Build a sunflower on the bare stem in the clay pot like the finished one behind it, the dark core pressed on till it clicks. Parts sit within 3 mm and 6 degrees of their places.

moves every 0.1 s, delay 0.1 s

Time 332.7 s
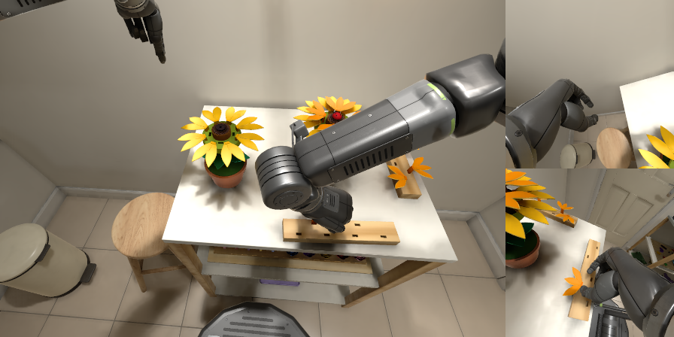C553 R538616312500596528599504485017t515525624i515569626m507544574r491540566l478539560e578531305 L449567387500600500526500404008t515469625i516437626m507456574r490459566l479461559e404522302 E505549

R502515499501492497500e495514504
R502513499501495498500e496514503
R501506500
hold
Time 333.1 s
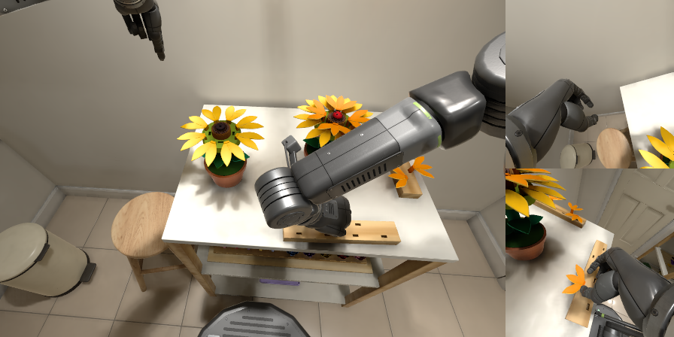C553 R539622312501596529600500496017t515525624i515569626m507544574r491540566l478539560e576536307 L449566387500600500526500404008t515469625i516437626m507456574r490459566l479461559e404522302 E505549

hold
hold
hold
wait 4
R500506498
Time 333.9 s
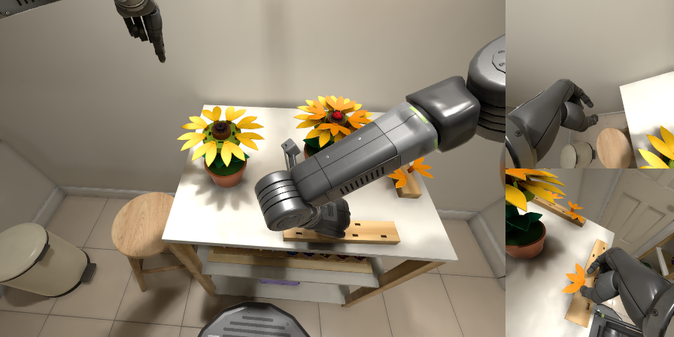C553 R539622312501596529600500496017t515525624i515569626m507544574r491540566l478539560e576537307 L449566387500600500526500404008t515469625i516437626m507456574r490459566l479461559e404522302 E505549

R500514498
R500517498
R500514499
R500507499
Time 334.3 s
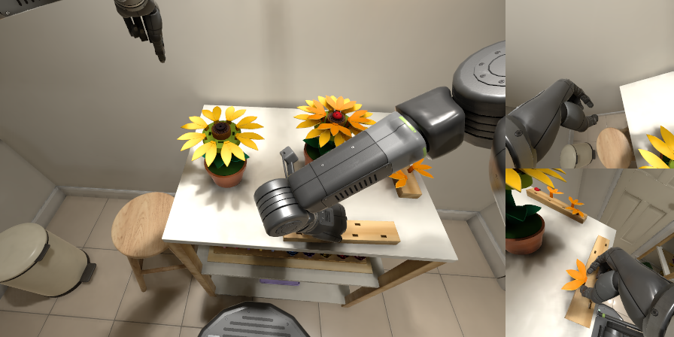C553 R538628311501596529600500496017t515525624i515569626m507544574r491540566l478539560e574540308 L449566387500600500526500404008t515469625i516437626m507456574r490459566l479461559e404522302 E505549

hold
hold
Rt500504500i500496500
R501500499t500509500i500490500
Rt500503500i500496500
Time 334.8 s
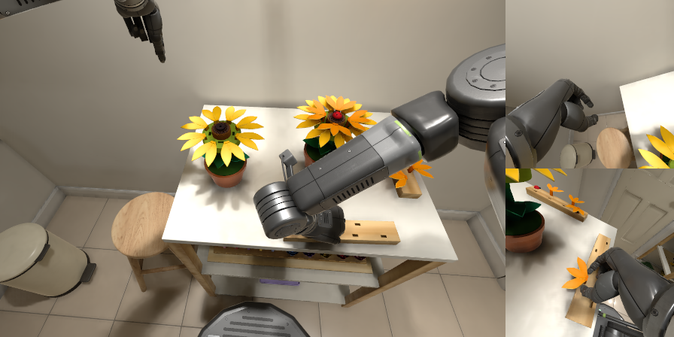C553 R538629311501596529600500496014t515527624i515567626m507544574r491540566l478539560e574542308 L449566387500600500526500404008t515469625i516437626m507456574r490459566l479461559e404522302 E505549

Rt500503500i500497499m500500499r500500499l500500499
Rt500503500i500495500m499500500r499500500l501500500
Rt500505500
Rt500505500m500500501r500500501
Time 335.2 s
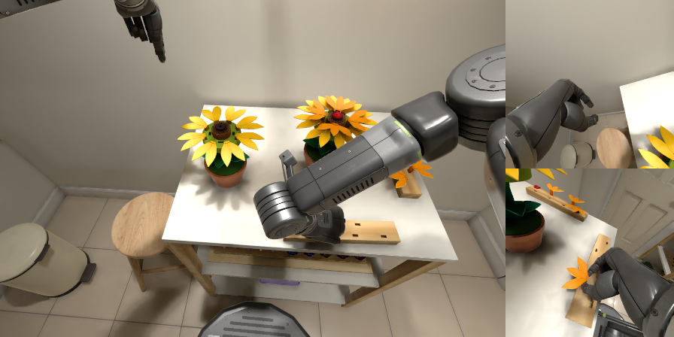C553 R538629311501596529600500496005t515532625i515560626m506544574r490540566l479539559e574542308 L449566387500600500526500404008t515469625i516437625m507456574r490459566l479461559e404522302 E505549

Rt500502499i500496499m501500500r500501500
Rm500500499r500500499l500500499
Rm500500498r500500498
Ri500498499
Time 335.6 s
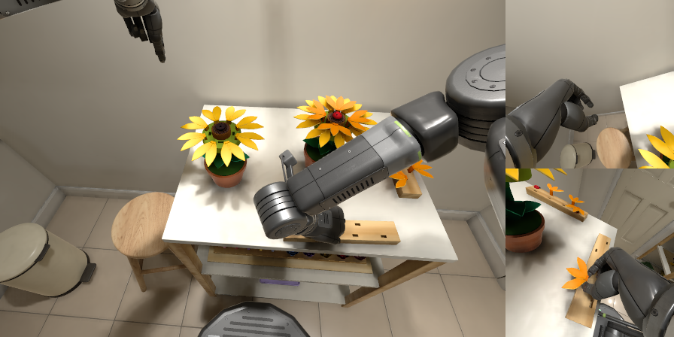C553 R538629311501596529600500496003t515533624i516558626m506544574r490540565l479539559e574542308 L449566387500600500526500404008t515469625i516437626m507456574r490459566l479461559e404522302 E505549

Rl500500499
Rm500500499
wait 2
R501499498505500500500
R501498497509500500500
R501495496507500500500
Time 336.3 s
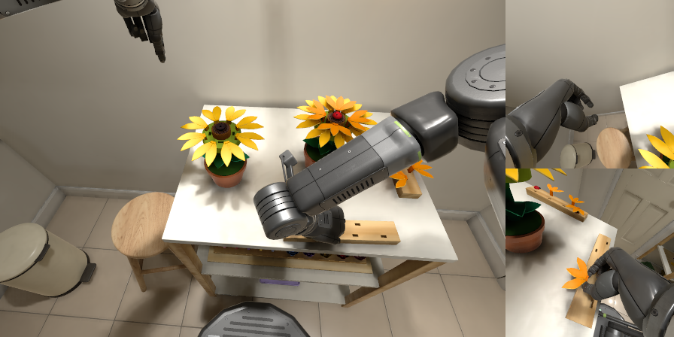C553 R538629311501595531600500496003t515533624i516558626m506544572r490540564l479539558e573542308 L449566387500600500526500404008t515469625i516437626m507456574r490459566l479461559e404522302 E505549

R501490498
R501486499
R501484499500501501500
R501483499500507504500
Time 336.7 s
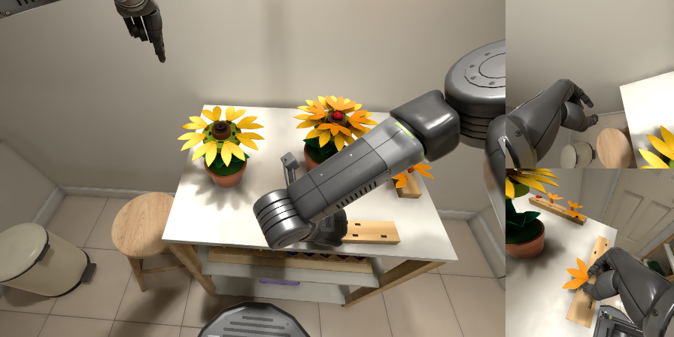C553 R539626311501593537600500496002t515533624i516558626m506544572r490540564l479539558e573540308 L449566387500600500526500404008t515469625i516437626m507456574r490459566l479461559e404522302 E505549

R500483499501514507500
R500482499501518509500
R500480499502518509500
R499479498502518509500
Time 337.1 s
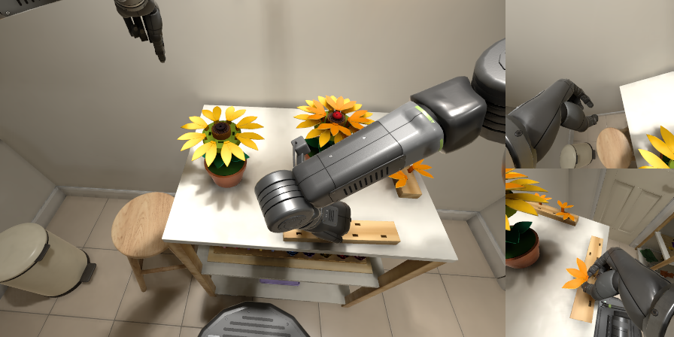C553 R538619311500593538598508480002t515533624i516558626m506544572r490540564l479539558e578537306 L449566387500600500526500404008t515469625i516437626m507456574r490459566l479461559e404522302 E505549

R499480498502518509500
R498481498503518509500
R498481498504518508500
R497481498504519507500
